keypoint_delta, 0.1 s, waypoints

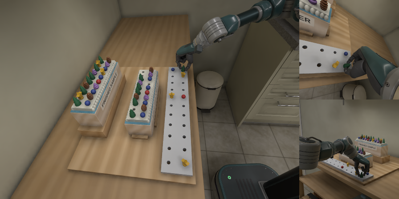R 121 470 609, -1 100 0, -83 -1 55, 7, tips 15 30 124, 16 59 125, 7 43 74, -10 40 65, -21 39 59. Camera 518, -7 75 66, 100 10 0

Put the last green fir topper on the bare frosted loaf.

R500495500494501504505501497t500507498i501496498m500500495r500500496l500500496
